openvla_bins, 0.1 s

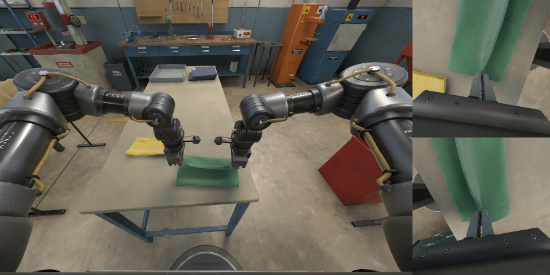R 115 121 600, -8 67 73, 3 -73 68, 5. L -107 116 605, 9 68 72, -3 73 -68, 4. Base. Head 0 45. Camera 1402, 0 -71 -71

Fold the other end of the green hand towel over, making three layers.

128 133 127 128 128 128 15 129 134 127 128 128 128 0 128 128 128 128 128
